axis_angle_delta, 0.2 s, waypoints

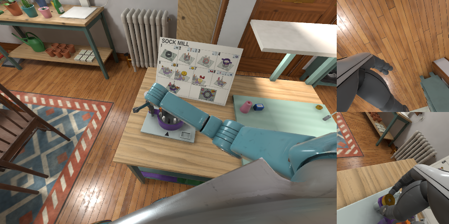R 553 -102 855, -1 1 -100, 100 -6 -1, 17, tips 16 24 125, 15 67 126, 6 45 69. L -259 381 640, -95 20 -25, -27 -9 96, 96, tips 15 12 123, 21 -106 124, 4 -106 125. Base. Head -21 54. Camera 113 -26 1427, 55 -21 -81, -36 -93 0

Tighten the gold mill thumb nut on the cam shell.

right position: 0.0 0.0 0.0; gripper: 1.6; thumb: -1.2 0.2 0.0; index: 1.2 -0.2 0.0; middle: 0.0 0.0 -0.1
